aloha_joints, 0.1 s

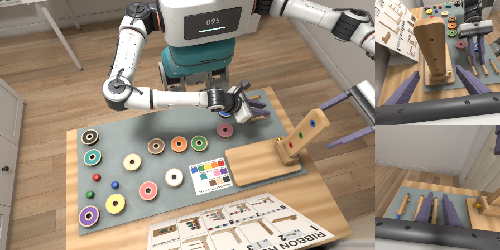R joints 85 25 -98 105 -80 27 -20, 404 150 76, 0 83 -55, 100 0 0, 26. L joints 92 44 -75 55 -54 93 -73, 577 223 193, -1 -71 -70, -100 0 1, 100. Torso joints 291. Base. Camera 779 -252 799, -47 12 -88, 25 97 -1
[1.597, 0.759, -1.309, 0.959, -0.945, 1.617, -1.270, 0.78, 1.477, 0.436, -1.707, 1.833, -1.400, 0.463, -0.355, 0.20, 0.291, 0.000, 0.000, 0.000]

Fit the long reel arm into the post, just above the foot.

[1.598, 0.761, -1.310, 0.962, -0.946, 1.614, -1.267, 0.78, 1.435, 0.433, -1.722, 1.815, -1.418, 0.443, -0.384, 0.20, 0.291, 0.000, 0.000, 0.000]
